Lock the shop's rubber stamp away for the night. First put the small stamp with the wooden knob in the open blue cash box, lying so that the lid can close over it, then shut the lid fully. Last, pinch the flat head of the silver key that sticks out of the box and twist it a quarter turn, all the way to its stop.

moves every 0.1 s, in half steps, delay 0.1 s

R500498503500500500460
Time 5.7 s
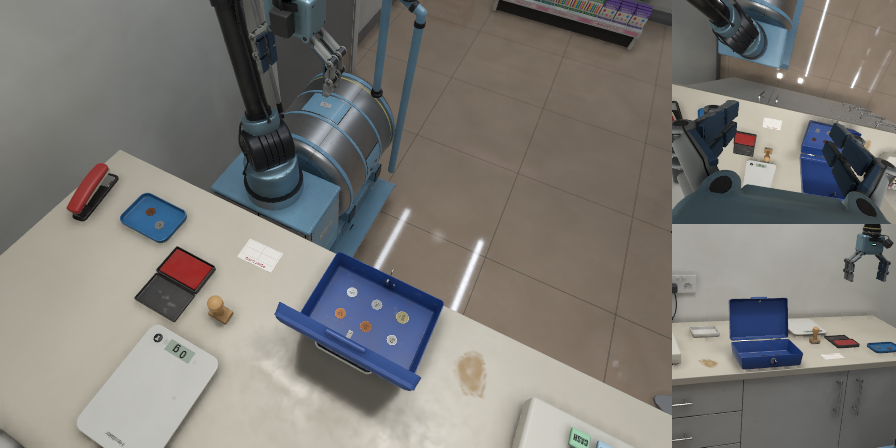C557 R487617407500600500588500453120

R501506496496500502460
R494518485492500504460
R483536469487500507460
R474552452481500511478
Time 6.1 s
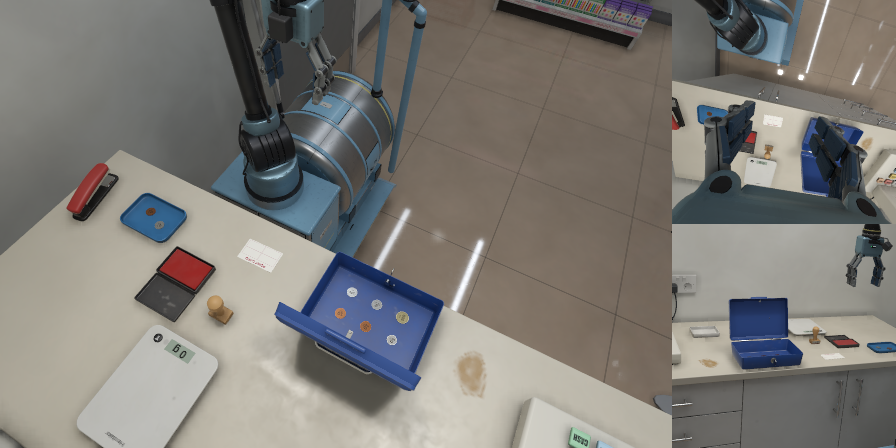C557 R485620404499600496588499453080

R466568436473500515500
R459582422466502517500
R454592416464502520500
R452594412463500522500
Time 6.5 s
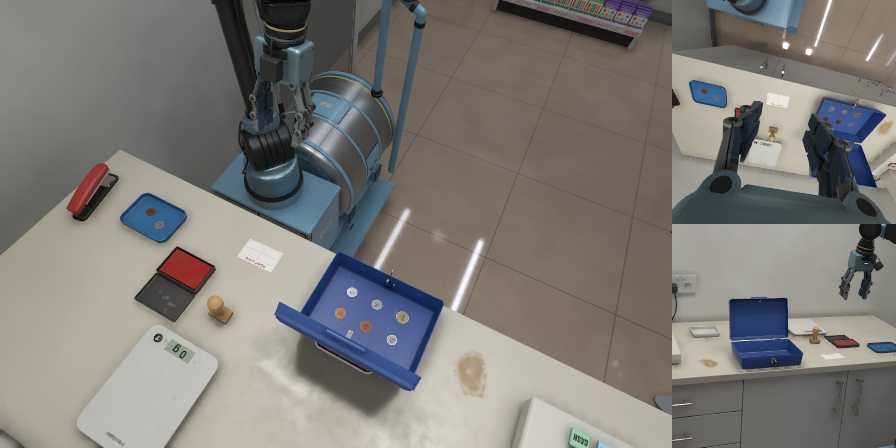C557 R477635390489597478588499452068

R453594410461500520500
R452592412461500520500
R452592412461500520500
R452592412461500520500
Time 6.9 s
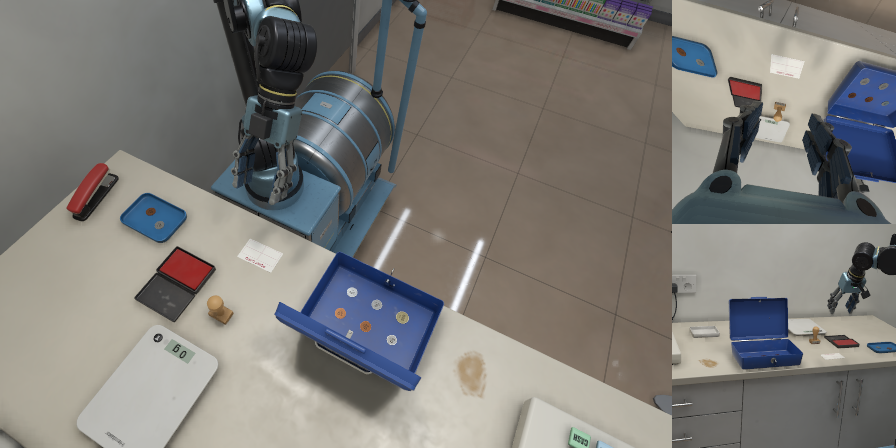C557 R467655371475585454588500453068

R453592415461502520500
R453592415463502522500
R458584424465500519500
R465570434470500515500
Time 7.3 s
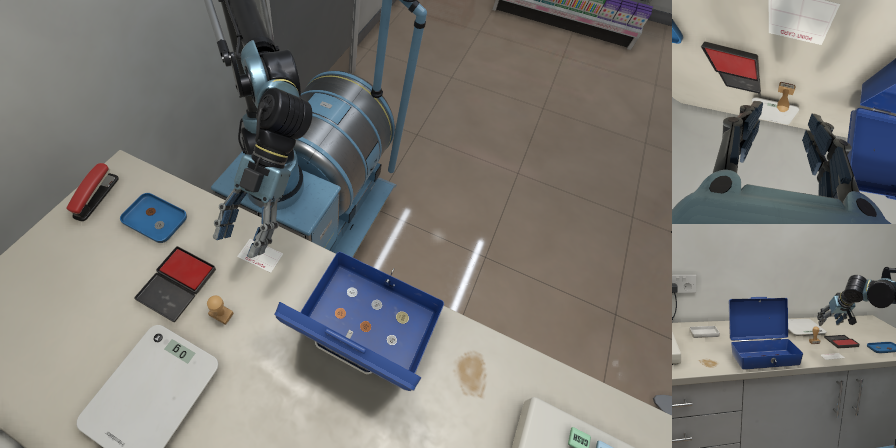C557 R457674353464567435588500452068

R474552452479500511500
R481536465485500509500
R491520483491500505500
hold
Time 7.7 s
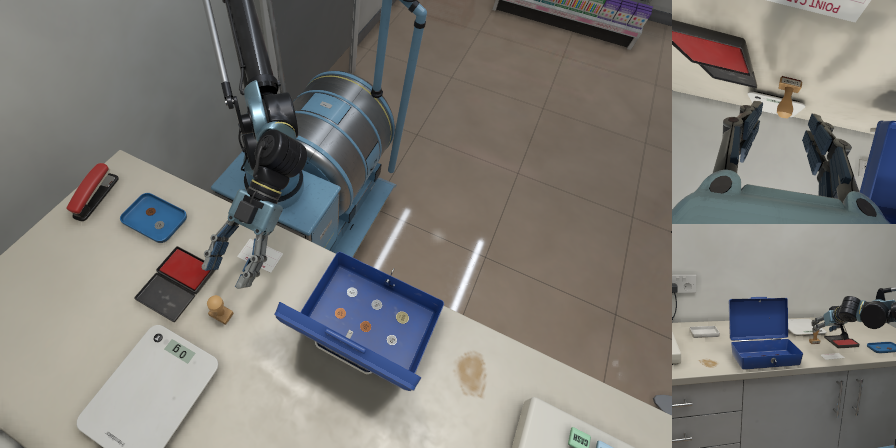C557 R451684344459554426588500452068

hold
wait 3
R503496502
R505496504
hold
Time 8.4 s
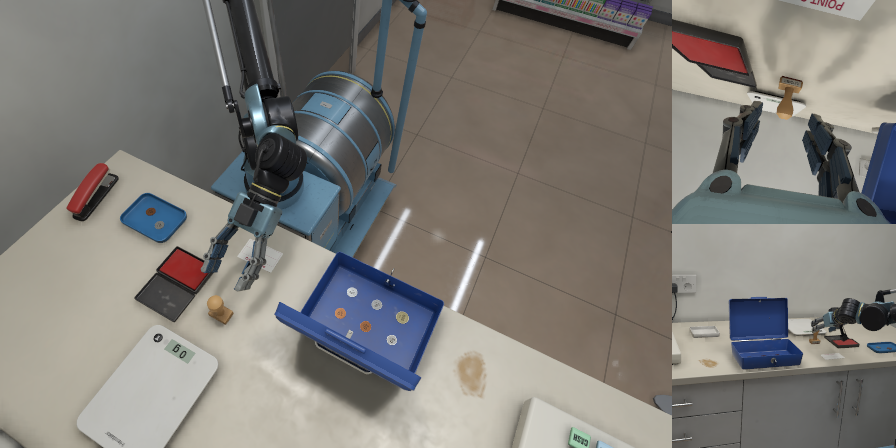C557 R451685343459553426588500452068

hold
R500498500
R497504490
R493512479500502500484
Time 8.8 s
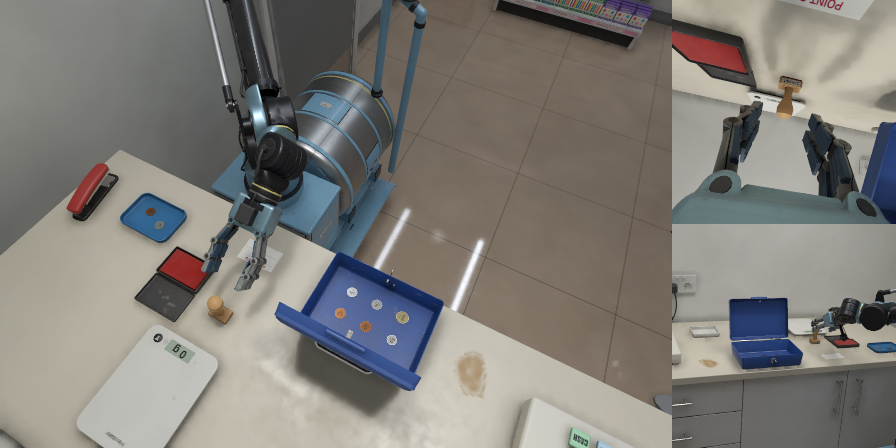C557 R451685343459553426588500452068

R486520469500504500500
R481524462500504500500
R481524462500504500500
R485520468
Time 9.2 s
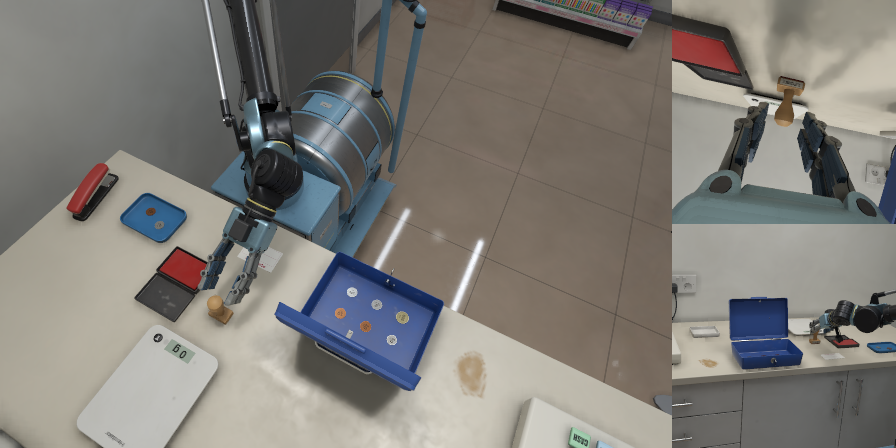C557 R448689336458553426587500450052

R487516475
R489514481
R495506491
hold
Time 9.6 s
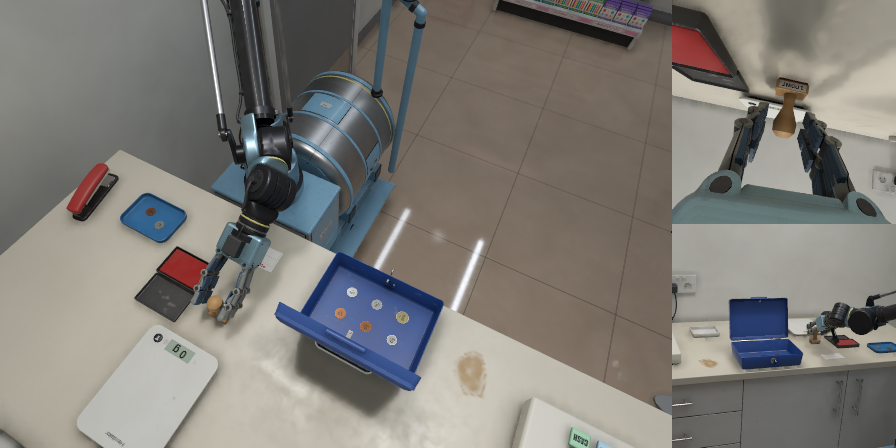C557 R444693331457553427586500449052

hold
R502498501500500500467
hold
hold
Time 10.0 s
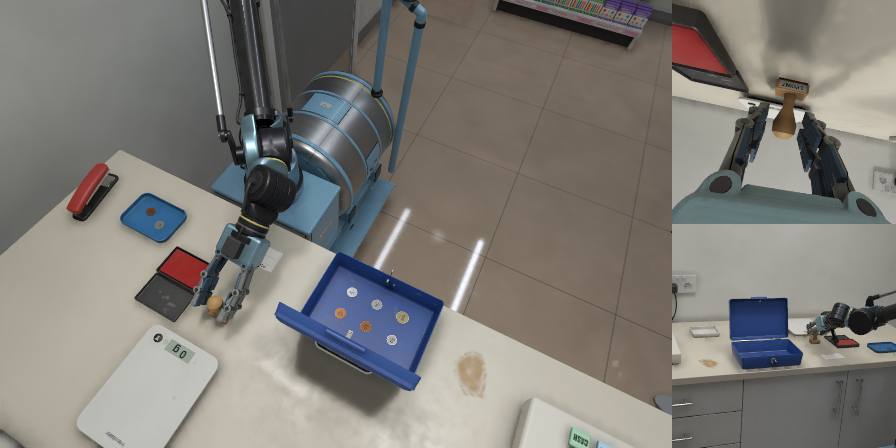C557 R444693330457553427586500449043

hold
hold
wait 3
R505478507
R509456512
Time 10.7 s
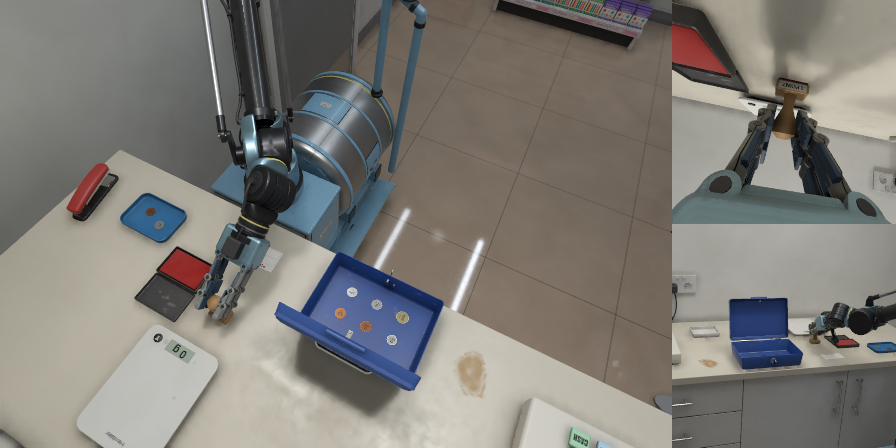C557 R444693330457553427586500449029

R525434517504496501500
R546424519512488504500
R583430517524478508500
R614446513537466511500
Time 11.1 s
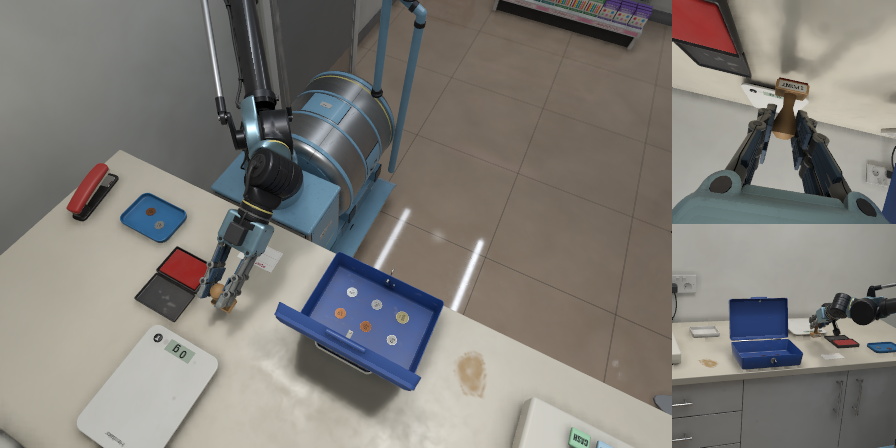C557 R449682333459556428588503452029

R635462506547458514500
R642474504556450516500
R638486499560448517500
R631494495562446515500
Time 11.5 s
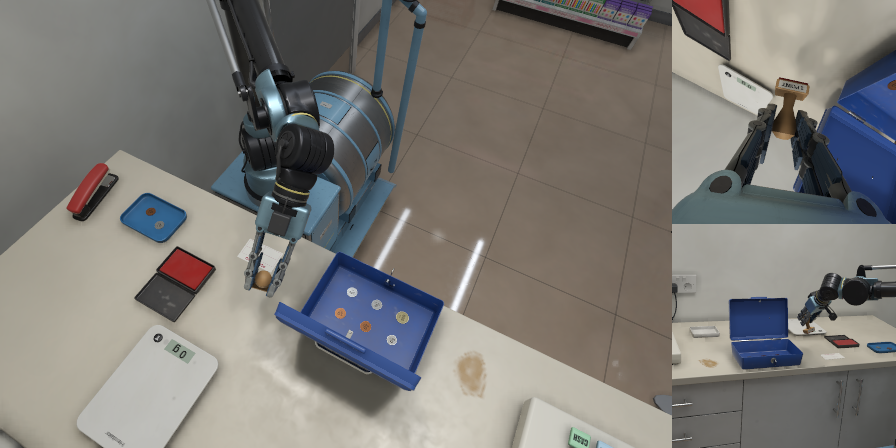C557 R474673335471573439596523482029

R621504491563446516500
R614510490563446516500
R609516487563446516500
R602518486565446515500
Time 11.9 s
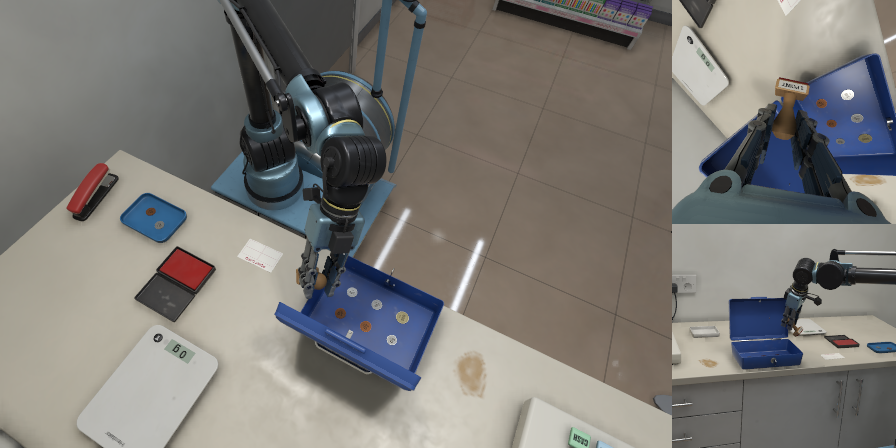C557 R499673333479592466590532530029

R595524483563446516500
R588528482562448515500
R578528482556454516500
R566526483549460513500
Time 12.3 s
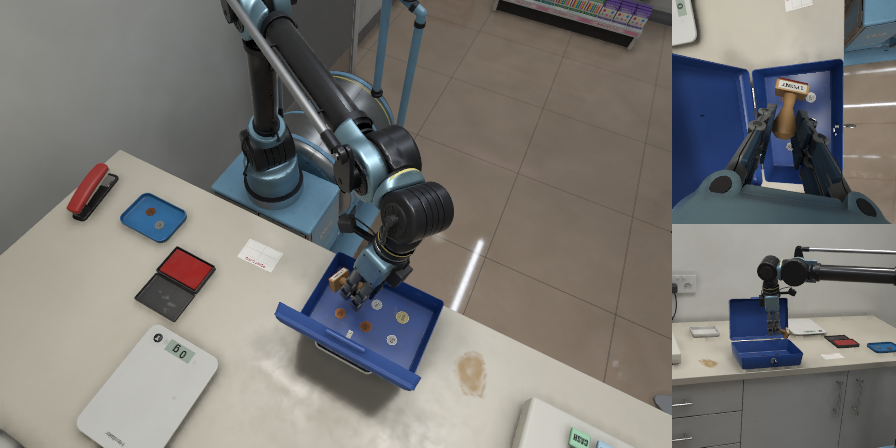C557 R518678330474597500567518572029

R547518489535470510500
R531512493523480506500
R515506497
R506502499504498501500
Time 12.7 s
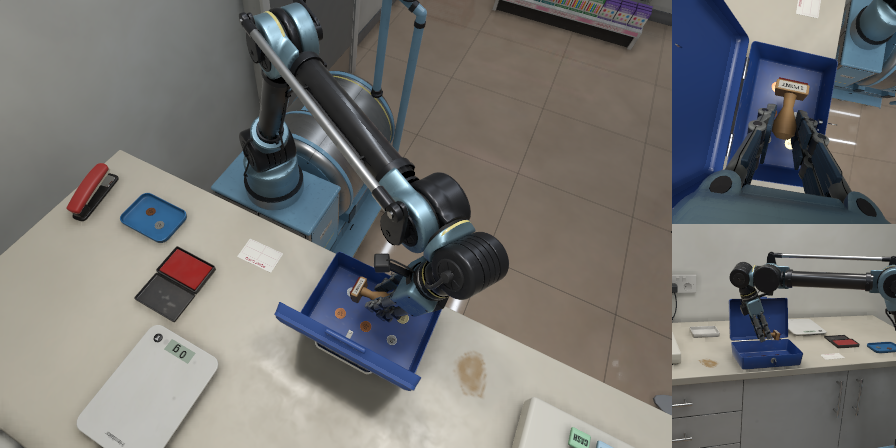C557 R528682327465592518548501588029

hold
hold
hold
hold
R502516501
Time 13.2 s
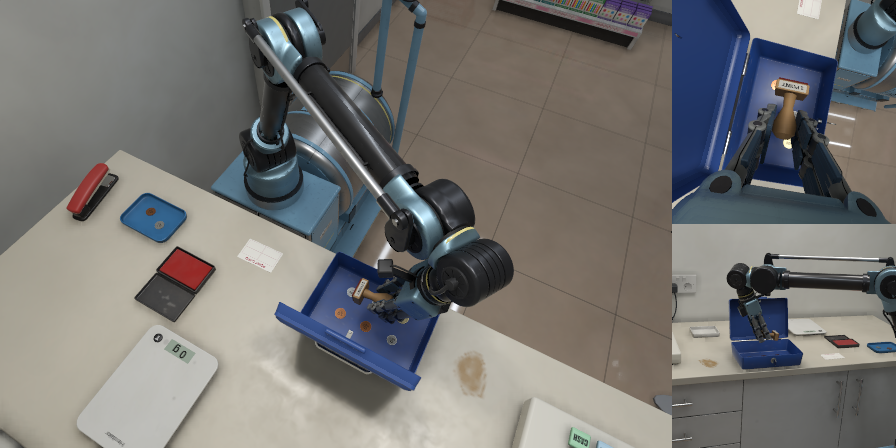C557 R529682327465591520547499588029

R502536501
R499556502499498502500
R499564502
R500558503
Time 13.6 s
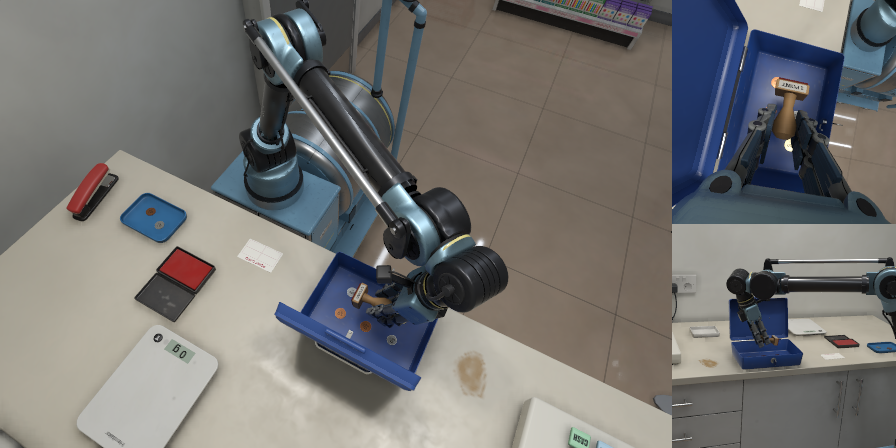C557 R528689327464591519547500588029

R502542501
R502528501
R502522501
R500512503
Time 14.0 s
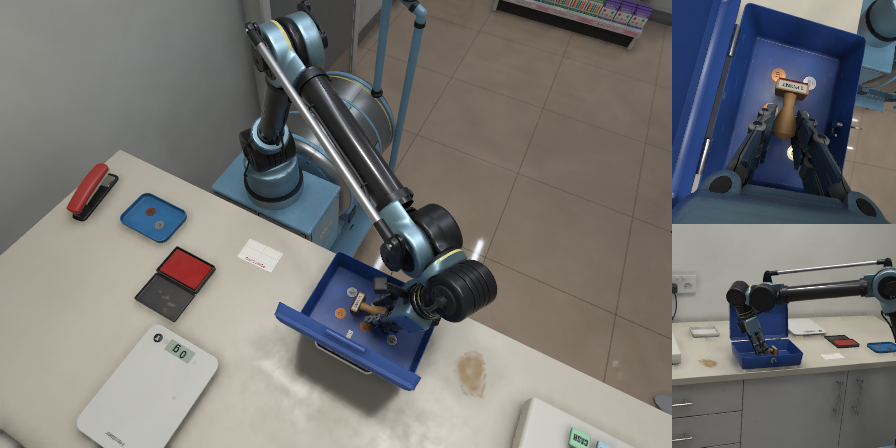C557 R528699327464591519547500588029

R500502503500500500518
hold
hold
R502498501
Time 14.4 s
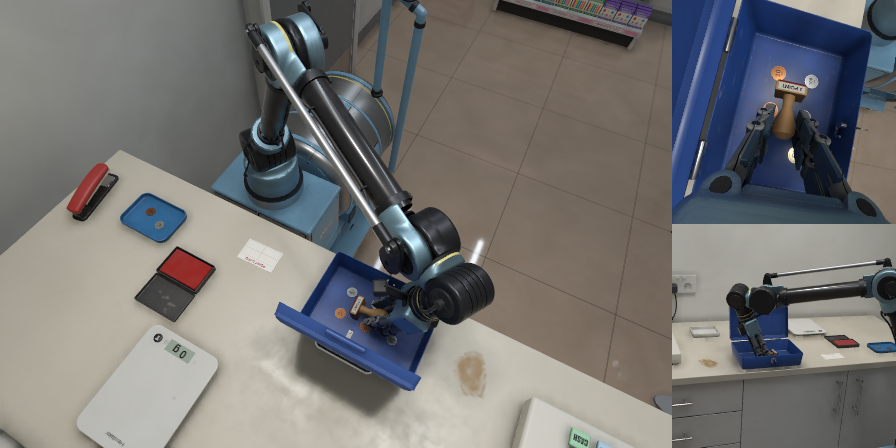C557 R528701327464591519547500588040

hold
hold
R506480499
R511460496498500499500
R509432492498500496500
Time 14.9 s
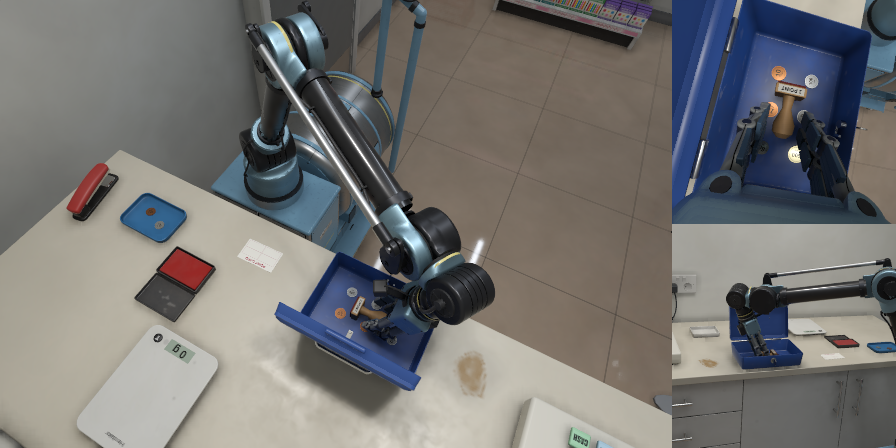C557 R528700327464591519547500588048

R496410489498500493500
R471392492498502486500
R445382495498502480500
R431378497494502478500
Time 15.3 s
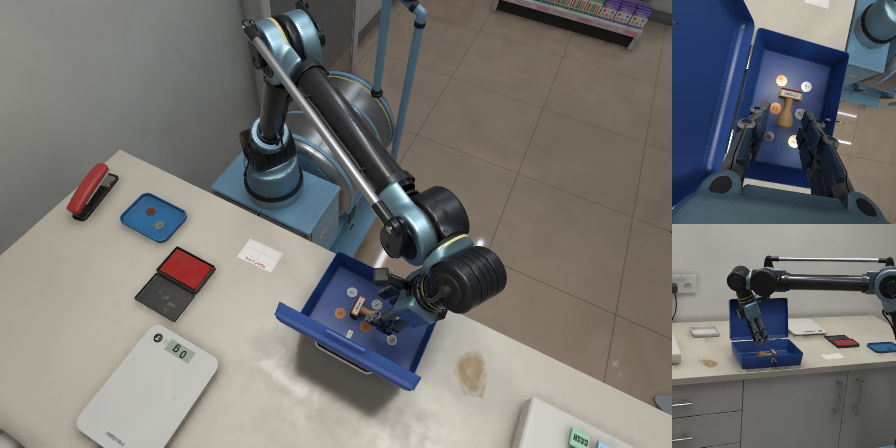C557 R527683324469593518547499588048

R428378497493500477500
R427378496494502478500
R425382492496502476500
R421402471496502476500
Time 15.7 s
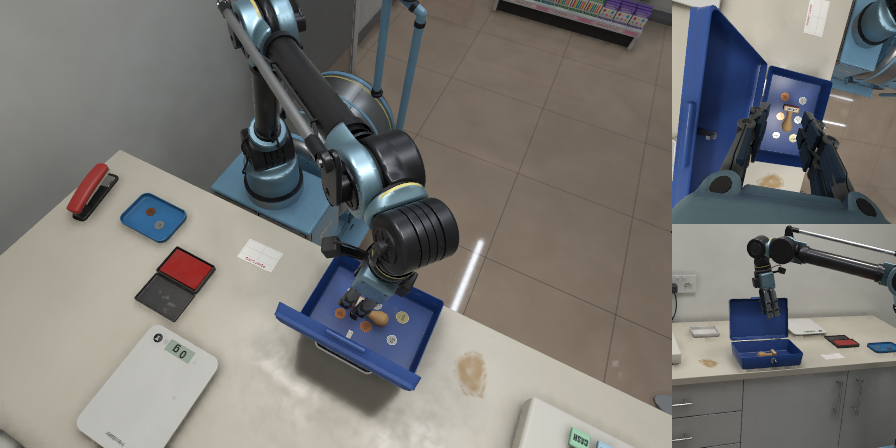C557 R513658323485598515547494588048

R418428449494502475500
R430472427495502481500
R444504426495500486500
R464520436497500490500
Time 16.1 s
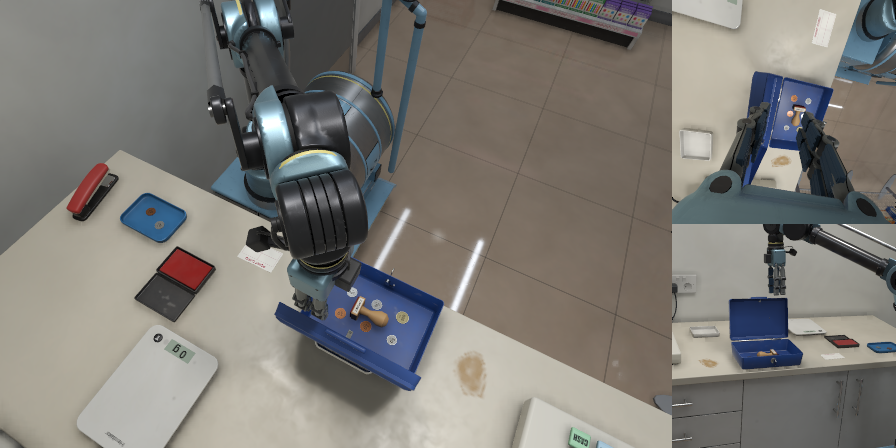C557 R497643313501599512547489587048

R476514459
R492506481498500499500
hold
hold
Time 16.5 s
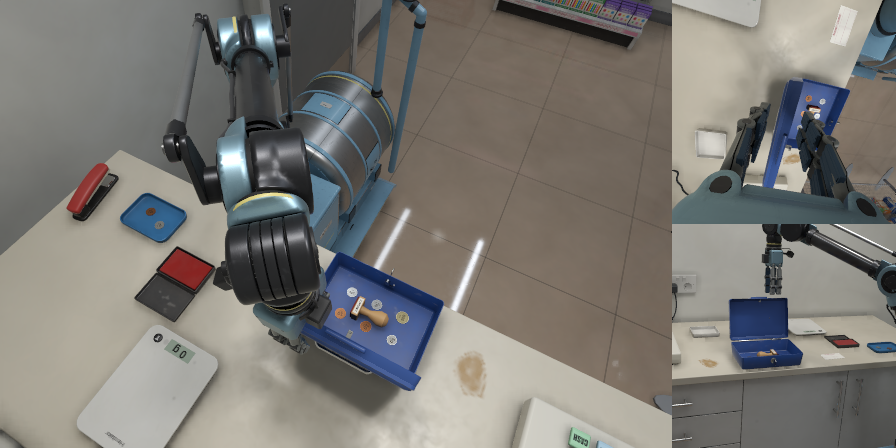C557 R492646303506599511547487587048

hold
R505516504501500498500
R507532508502500497500
R512542514504500498500
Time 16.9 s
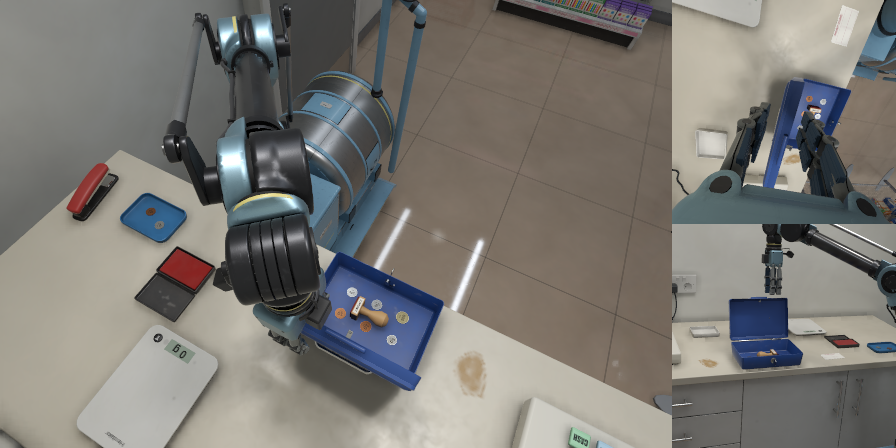C557 R492647304506599511547487588048

R516536522
R519522528497500500500
R519502535492500504500
R522490540488500506500
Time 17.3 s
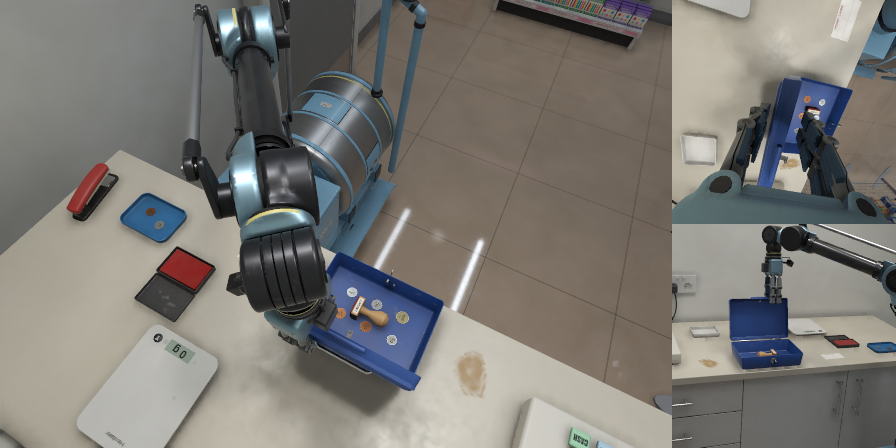C557 R494655307507599512546486587048

R524488547485498509500
R525490550483498509500
R526494551479500511500
R530502556475500513500
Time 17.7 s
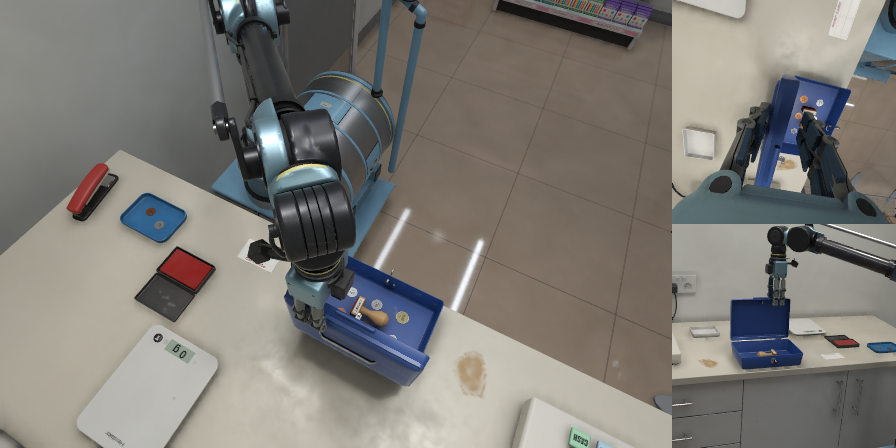C557 R499654316501600502546497589048

R533508561470500515500
R535516566466500517500
R537522567465500519500
R537532567464500520500
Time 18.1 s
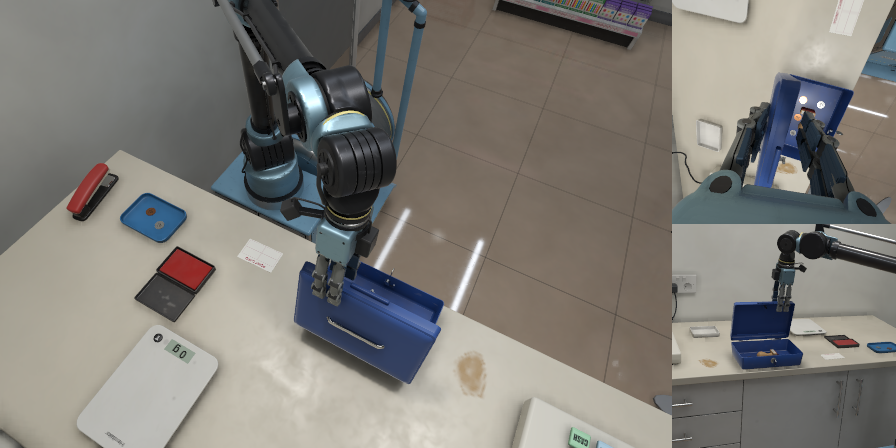C557 R505656327491598481546521586048

R535540566462500519500
R533548561464500517500
R530554556466500517500
R526558548469500517500
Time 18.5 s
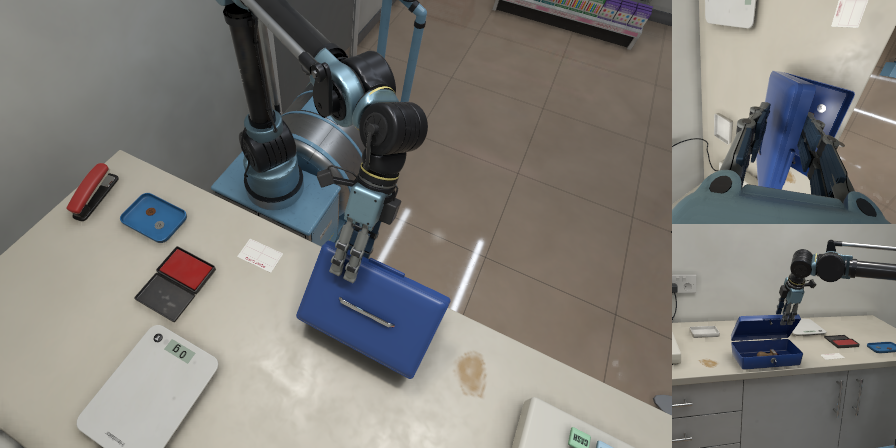C557 R512664340478587456541549577048

R524560541473500515500
R520558533477500513500
R515554527481500511500
R511544521485500509500
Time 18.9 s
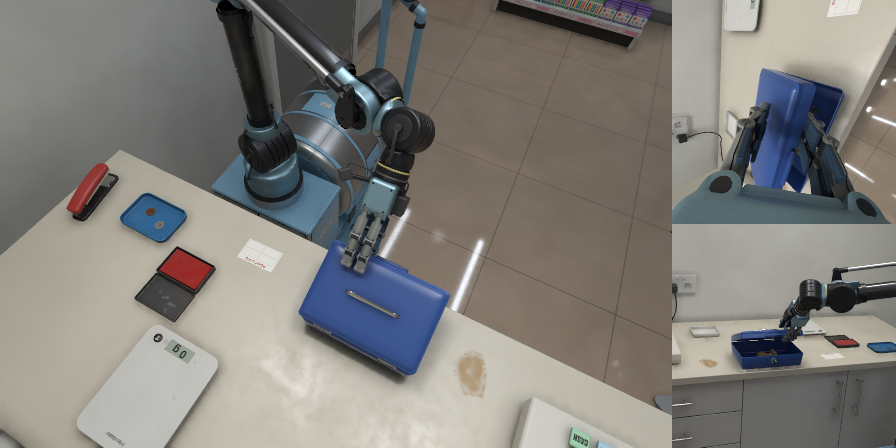C557 R516676349468573439534568565048

R512536520488500506500
R511528521492500504500
R511524521496500502500
R511520519499500502500
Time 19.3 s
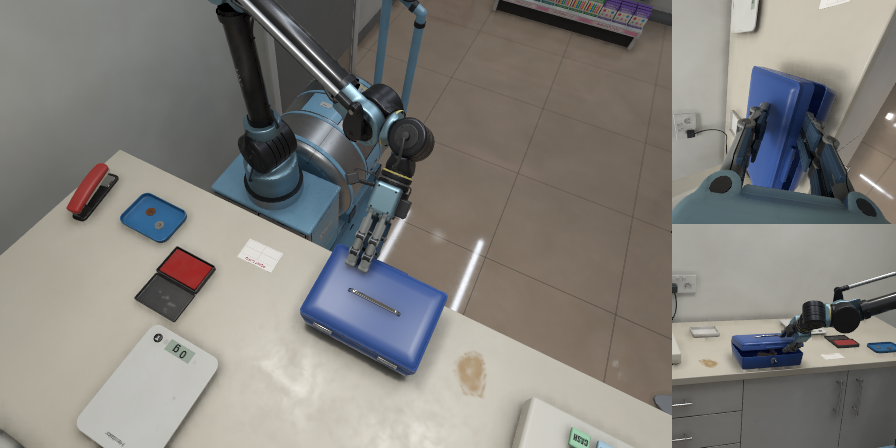C557 R518685353465565433531576557048

R509522515
R507522511500500500500
R505520509
R505512507
